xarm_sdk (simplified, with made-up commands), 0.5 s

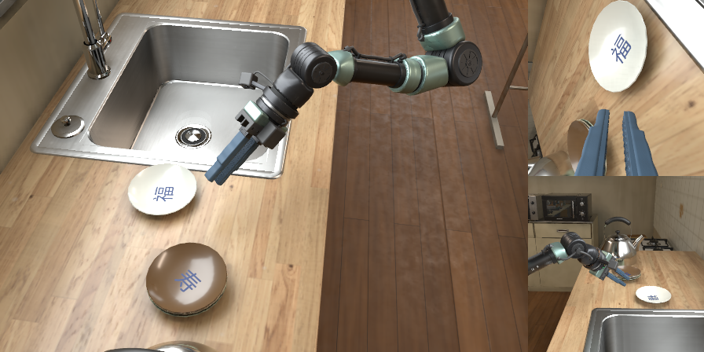R 468 80 70, 76 -8 -65, -65 4 -76, 13. Camera 749 597 704, -40 -54 -74, -80 59 0
arm.set_servo_cartesian([468.2, 80.0, 70.5, -130.6, -1.3, -94.8])
arm.set_gripper_position(141)

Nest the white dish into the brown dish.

arm.set_servo_cartesian([442.2, 26.8, 51.3, -126.7, 0.0, -101.1])
